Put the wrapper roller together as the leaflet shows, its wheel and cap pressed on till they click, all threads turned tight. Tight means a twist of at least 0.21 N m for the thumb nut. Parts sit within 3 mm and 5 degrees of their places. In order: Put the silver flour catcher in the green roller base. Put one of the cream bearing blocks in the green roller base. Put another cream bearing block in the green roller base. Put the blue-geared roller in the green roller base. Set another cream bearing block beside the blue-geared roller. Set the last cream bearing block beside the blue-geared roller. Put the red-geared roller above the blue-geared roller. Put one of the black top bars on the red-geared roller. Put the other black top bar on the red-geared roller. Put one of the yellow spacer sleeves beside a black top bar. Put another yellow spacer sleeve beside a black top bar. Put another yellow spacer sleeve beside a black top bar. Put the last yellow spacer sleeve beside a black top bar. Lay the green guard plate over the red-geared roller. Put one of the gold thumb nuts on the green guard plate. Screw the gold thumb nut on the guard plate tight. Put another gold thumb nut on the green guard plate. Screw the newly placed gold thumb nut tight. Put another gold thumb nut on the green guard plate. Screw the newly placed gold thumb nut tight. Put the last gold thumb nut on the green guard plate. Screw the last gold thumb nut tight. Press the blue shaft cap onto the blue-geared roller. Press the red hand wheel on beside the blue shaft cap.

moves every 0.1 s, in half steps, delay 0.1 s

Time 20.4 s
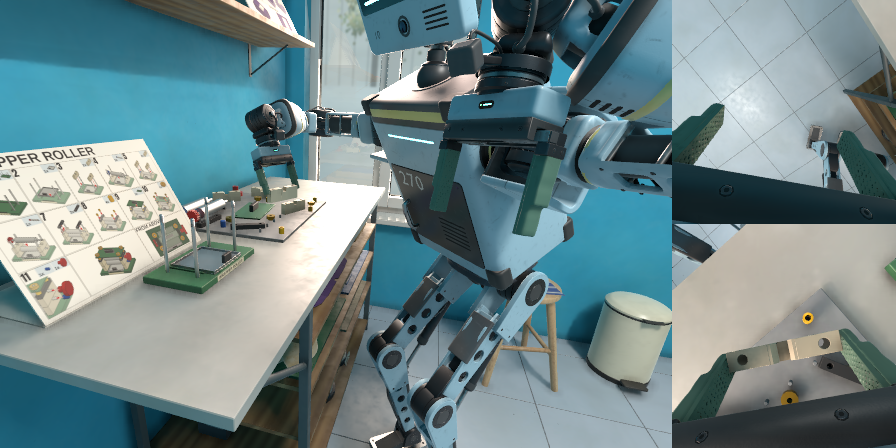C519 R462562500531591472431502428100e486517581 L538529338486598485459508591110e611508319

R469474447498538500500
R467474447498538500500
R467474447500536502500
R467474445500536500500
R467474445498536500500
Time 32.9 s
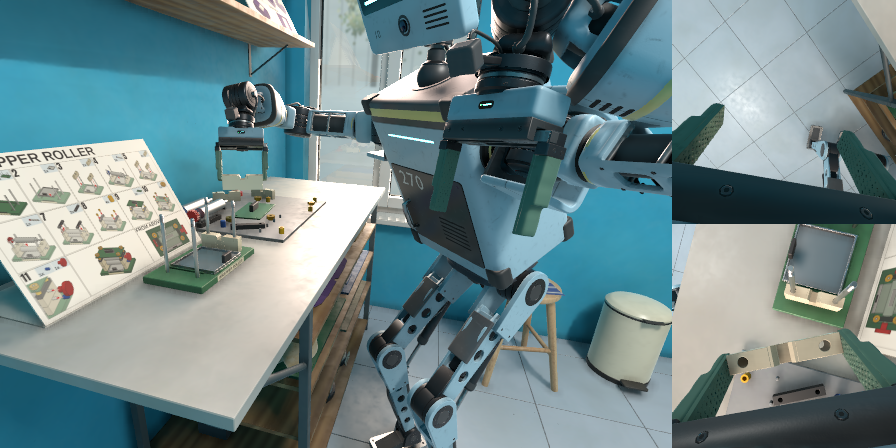C519 R440549469508592461402500480100e467516560 L538529338486598485459508591110e611507319

R466476401500530502500
R466478401500532502500
R466480399500532502500e471478406
R466484399498528502500e479476410
R468486401496522500500
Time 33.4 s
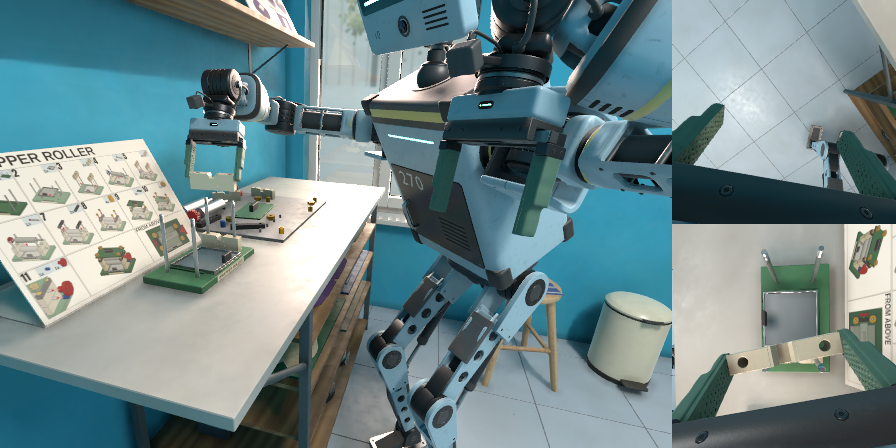C519 R430543441496592461400499509100e456512535 L538529338486598485459508591110e611508319

R469490407494522501500
R472502418496520500500
R481516446496514500500
R490528475
R495520494498502500500
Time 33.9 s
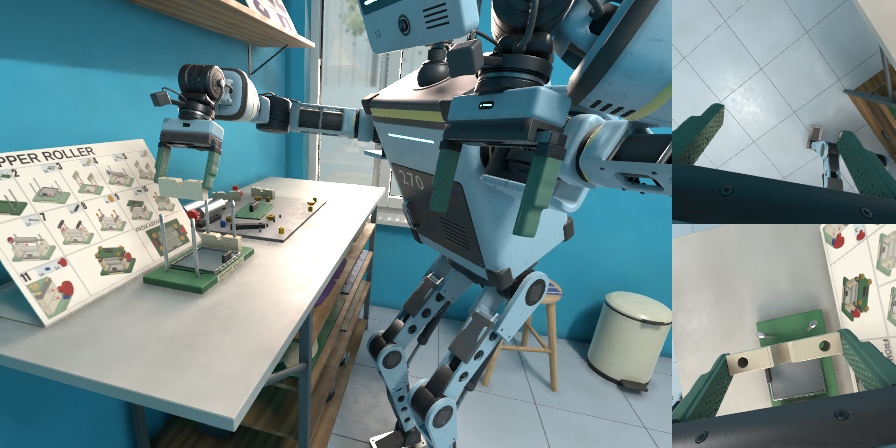C519 R423543421489591460403500525100e454510514 L538529338486598485459508591110e611507319

hold
R500500502
hold
hold
hold
R497500490
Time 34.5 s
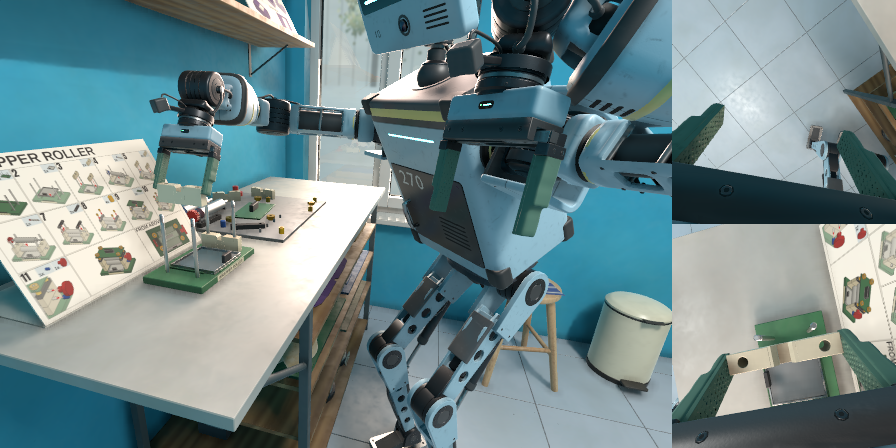C519 R423546420489591459403500526100e454511513 L538529338486598485459508591110e611507319

R494500478502500500500
R494500474
R496502476502502502500
R497514488
R498526496
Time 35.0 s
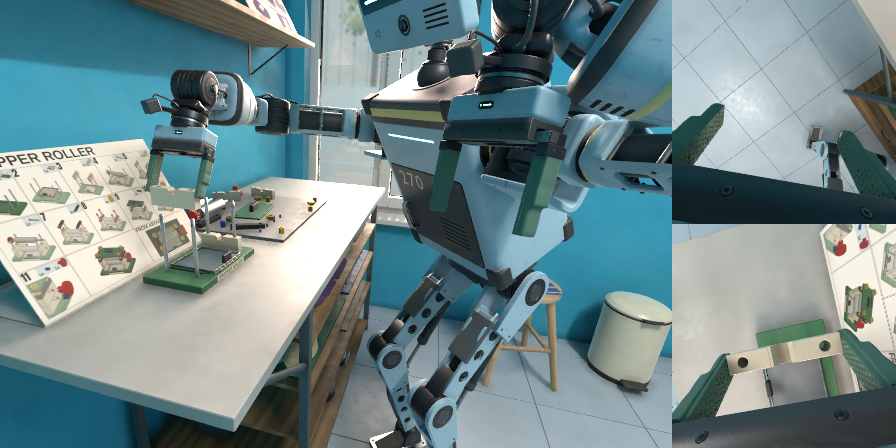C519 R422546415488591460404499527100e454510508 L538529338486598485459508591110e611507319

R498528500
R500522500
R500520502
R500522502
R500522500
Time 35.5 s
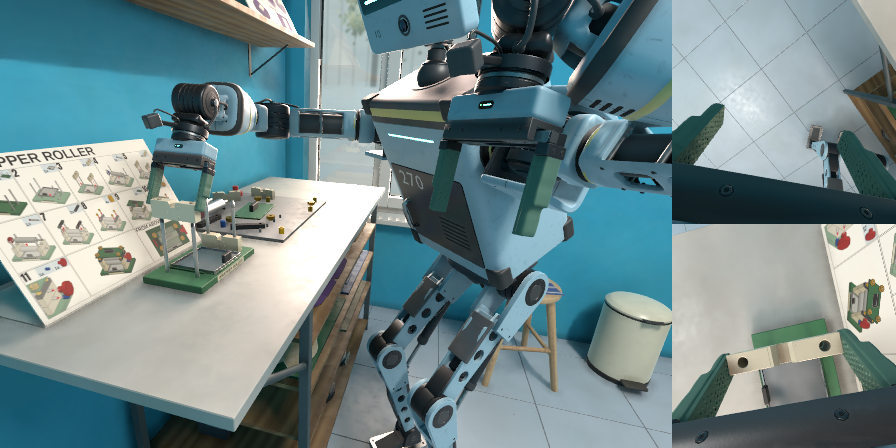C519 R421553415488591461404499527100e454514508 L538529338486598485459508591110e611507319

R500518500
R500510500
hold
hold
R500520500
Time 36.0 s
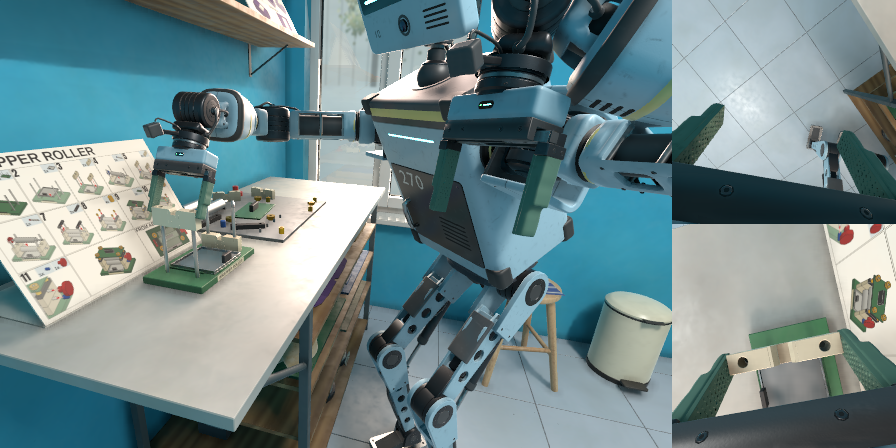C519 R421556415488591461404499527100e454516508 L538529338486598485459508591110e611507319

R500542500
R500560500
R500570500
R500574500
R500572500
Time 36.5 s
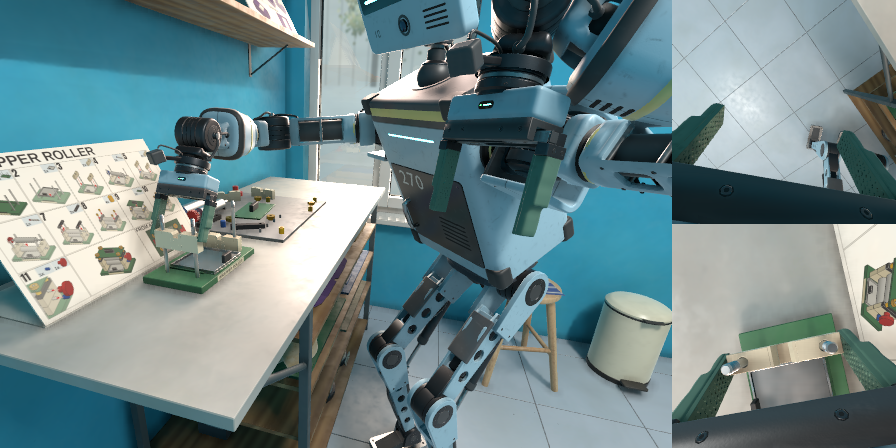C519 R421571415488591461404499527100e454522508 L538529338486598485459508591110e611507319

R500562500
R500550500
R500526500
R500508500
hold
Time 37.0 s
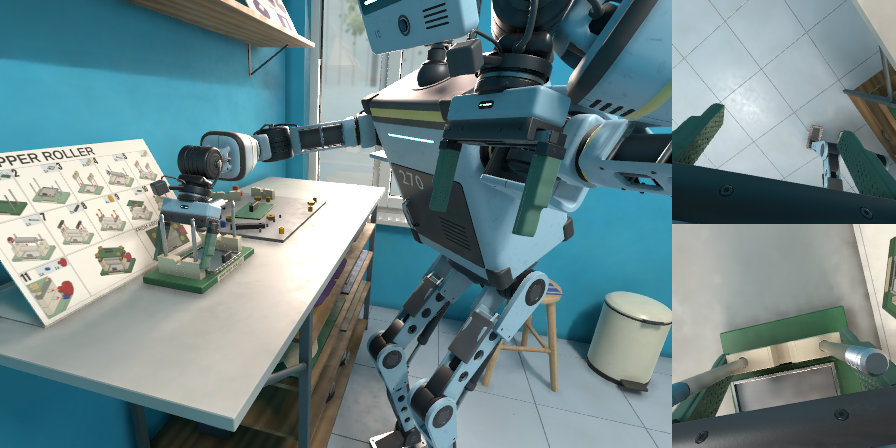C519 R421583415488591460404499527100e456529508 L538529338486598485459508591110e611507319

hold
R500502500500500500511
hold
hold
hold
R501486506
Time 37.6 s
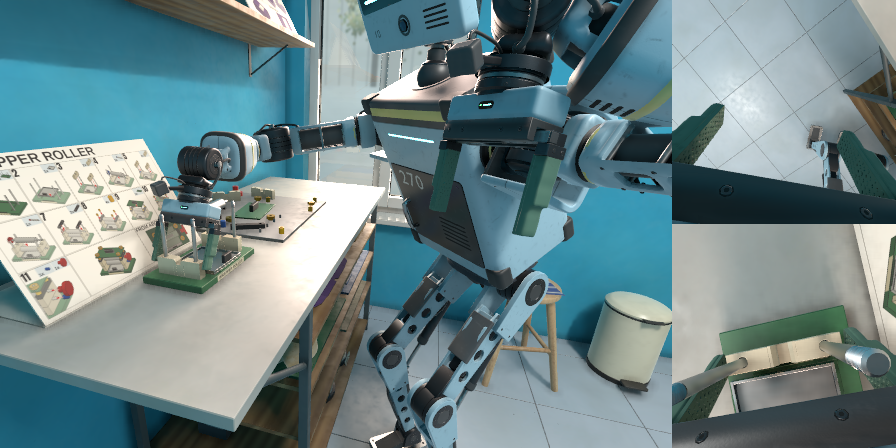C519 R421583415488591460404499527110e456529508 L538529338486598485459508591110e611507319

R503466514
R504440516
R503416512e493456515
R503402506e492444505
R502396502
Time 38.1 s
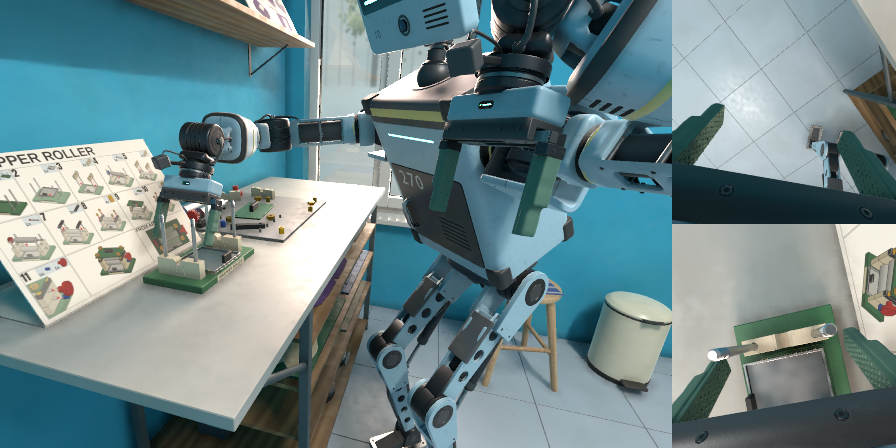C519 R422568418488591460404499527110e454523512 L538529338486598485459508591110e611507319

R499404514502500498490
R496416539504498498500
R494446567508498499475
R491476591510500499500
R488496604512500497479
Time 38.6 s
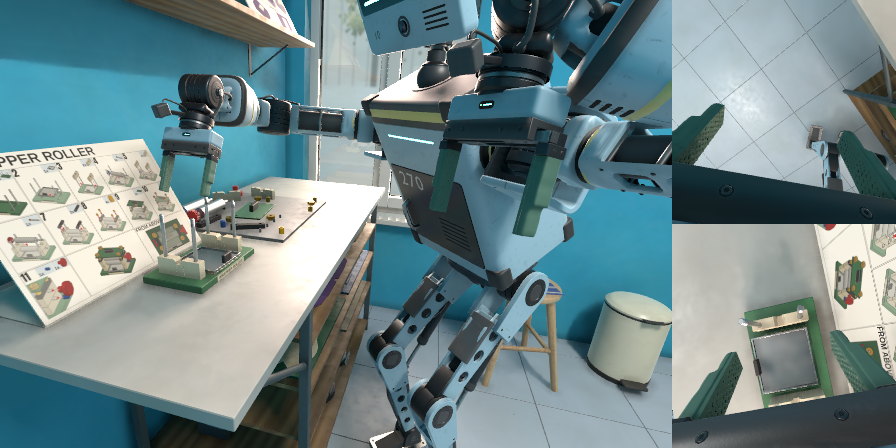C519 R422547428489593464403499526083e454511517 L538529338486598485459508591110e611508319

R486504606512500497500
R484506606510500497480
R480508604510498497500
R474512603512498497496
R469516601512500497500e515496551
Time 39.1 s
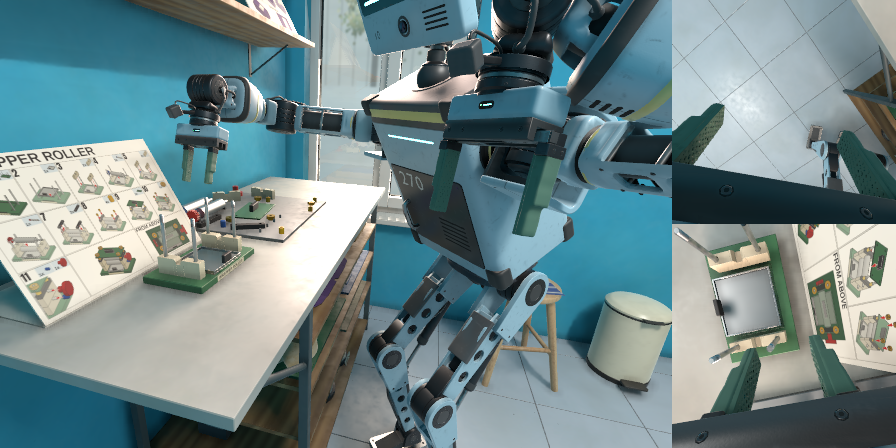C519 R417549458492596473403499525047e457512537 L538529338486598485459508591110e611508319

R463518600512500497500
R459520598512500497500
R457524597512500497500
R455524595512500497500
R453524593512500497500
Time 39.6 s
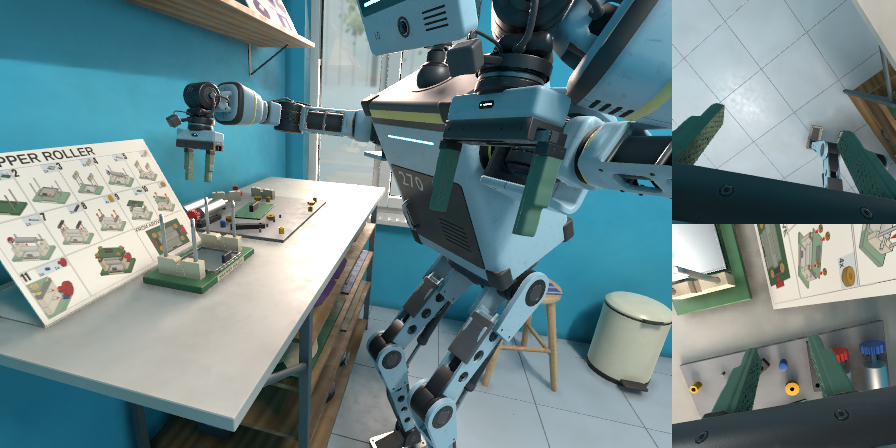C519 R407554485495598483403500525047e461512549 L538529338486598485459508591110e611508319

R453524593512498499500
R453526593512498499500
R453526593512500497500
R453524593512500497500e497496494
R452524591512500499500
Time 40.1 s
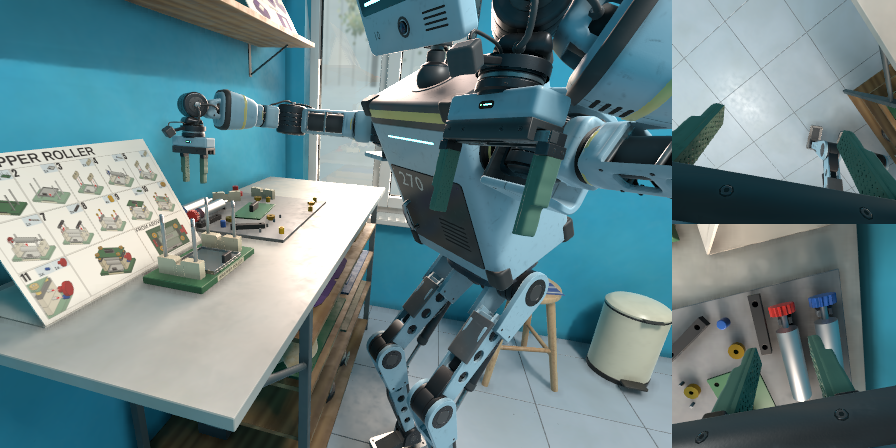C519 R396560508498600493403500524047e462514551 L538529338486598485459508591110e611508319

R456522585510500499500
R465520572510500499500
R476512546
R490506521
hold
